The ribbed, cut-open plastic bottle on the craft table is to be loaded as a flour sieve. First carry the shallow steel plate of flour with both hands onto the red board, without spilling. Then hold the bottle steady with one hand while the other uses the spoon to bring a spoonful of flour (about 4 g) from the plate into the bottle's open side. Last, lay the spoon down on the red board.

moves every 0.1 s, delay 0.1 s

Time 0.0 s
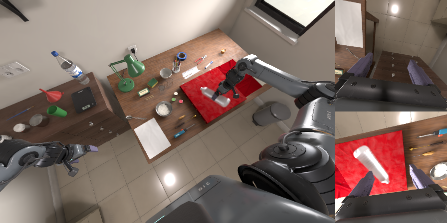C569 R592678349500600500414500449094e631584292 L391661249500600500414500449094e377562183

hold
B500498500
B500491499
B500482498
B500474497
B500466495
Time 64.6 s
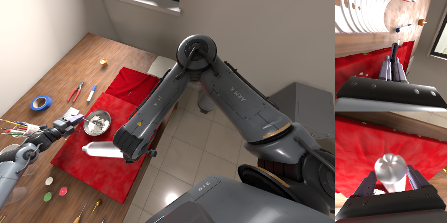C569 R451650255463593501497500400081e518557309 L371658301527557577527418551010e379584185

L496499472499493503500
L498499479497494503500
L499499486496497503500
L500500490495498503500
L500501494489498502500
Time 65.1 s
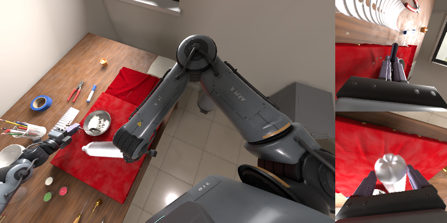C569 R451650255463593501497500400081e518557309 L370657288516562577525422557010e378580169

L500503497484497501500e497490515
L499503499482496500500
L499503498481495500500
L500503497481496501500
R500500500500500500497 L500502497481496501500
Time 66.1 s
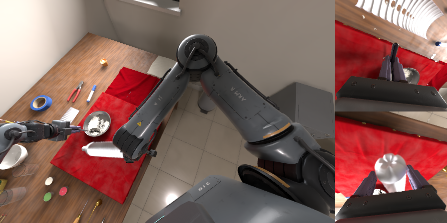C569 R451649255463593501497500400080e518557309 L369660284505597524515475596010e379572195

R500501500500500500509 L500501495481496500500e516489547
L501501495481496501500e521485549
L500500495482496501500e524485551
L500500496482497500500e534494553
R500500501500500500497 L499500499484497499500e541504556
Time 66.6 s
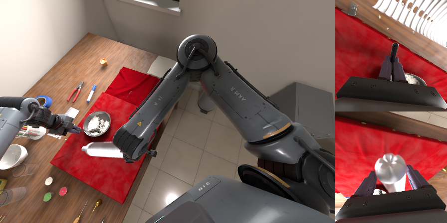C569 R451650255463593501497500400080e519557309 L369660281504599490508510599010e388566221

R500500501500500500509 L500498506495500499500
L500496511509505499500
L497496512516507498500e473486465
L497495517518508497500
L499495524519508498500
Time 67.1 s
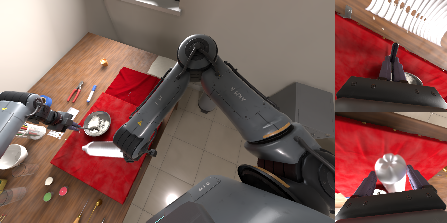C569 R451649255462593501497500400080e519557309 L369659286505600495514505599010e392563227

L500496528519507498500
L499497528518507498500
L498498528518508498500
L498497528518508498500
L498496528518508498500
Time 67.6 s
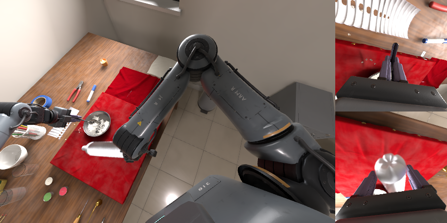C569 R451649255463593500497499400079e519557309 L368657300511596527527471592010e386564216

L499496527518507498500
L498496525518507498500
L499497521517507498500
L500497517517507498500
L500498510512505499500
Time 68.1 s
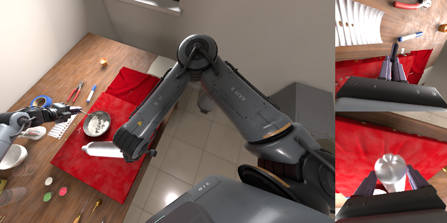C569 R451649255463593500497499400079e519557309 L367655314520582554538443573010e383570211

L500500504
hold
hold
L500500499
hold
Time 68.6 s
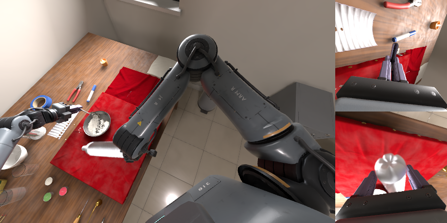C569 R451649255463593500497499400079e519557309 L367654316522577560540437567010e383573209

L500500500502501500500
L501500501508503499500
L502500502514505499500
L503500502518506500500
L502499501518505500500
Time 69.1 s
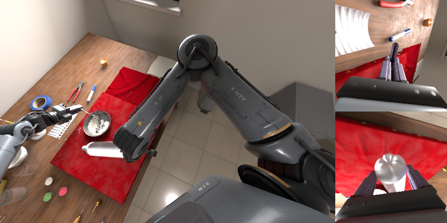C569 R451649255463593501497499400079e519557309 L368654316526568569543428555010e382576205

L499499499511503500500
L496500495504501500500
L496504486500499497500
L498508476498498494500
L500507473498499495500
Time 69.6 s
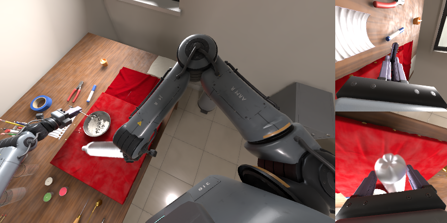C569 R451649255463593500497499400079e519557309 L367655312530557576541420544010e381581197

L501504474499501497500
L502503476499503499500
L502502477499504500500
L505502481499504501500
L508502484498503501500
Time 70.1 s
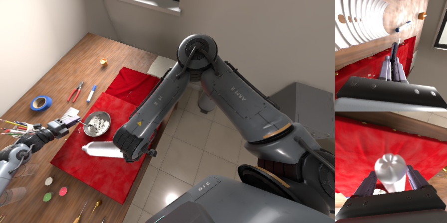C569 R451649255463593501497500400079e519557309 L368657299535558574538419545010e378581187

L505501488496501502500
L500500491495500504500
L498501495490498505500
L499503497485496505500
L499503498482496506500
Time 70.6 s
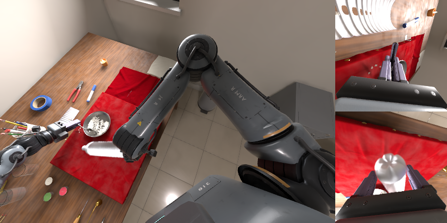C569 R451649255463593501497500400079e519557309 L369657294530569566542428555010e377577183

L498503498482496506500
L498503497482496506500
L499502496482496506500
L499501496483496507500
L498502496483496507500
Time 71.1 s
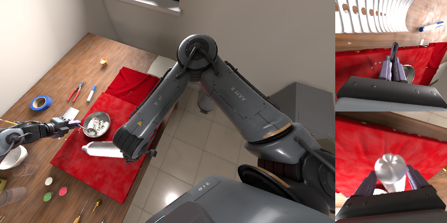C569 R451649255463593501497500400079e519557309 L368659292517590541544456578010e378569195

L498503496482496506500
L499502496482496506500
L499501496482496506500
L498501495482496506500
L499501495482496506500
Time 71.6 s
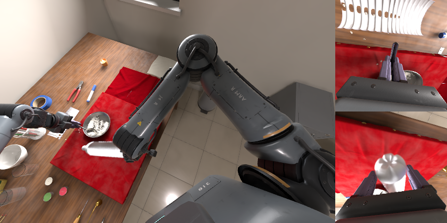C569 R451649255463593501497500400079e519557309 L367660290503599510541489591010e385565214

L499501495482496506500
L499501496483496505500e538506549
L500502497484497503500e549516551
L501498500491496500500
L504496502501494495500
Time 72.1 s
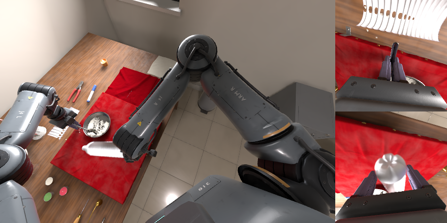C569 R451649255463593501497500400079e519557309 L366661288496598480534521592010e404568240

L502496498506493491500
L501495499508494489500
L503495503509496489500
L505497505509499490500
L503499504507500493500
